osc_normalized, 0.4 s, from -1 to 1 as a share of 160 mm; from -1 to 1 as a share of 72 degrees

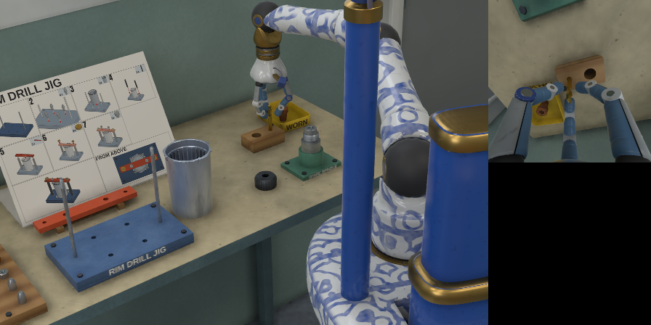R 644 131 88, 0 0 -100, 38 92 0, 22, tips 0 -19 146, 17 10 146, -16 9 146. Base. Camera -1132 553 982, 85 -17 -50, -22 -98 -5

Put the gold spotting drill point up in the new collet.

[0.007, -0.001, -0.019, 0.000, 0.000, -0.007, 0.82, 0.000, 0.032, 0.000, -0.027, -0.014, -0.001, 0.025, -0.016, 0.000, 0.000, 0.000, 0.000]
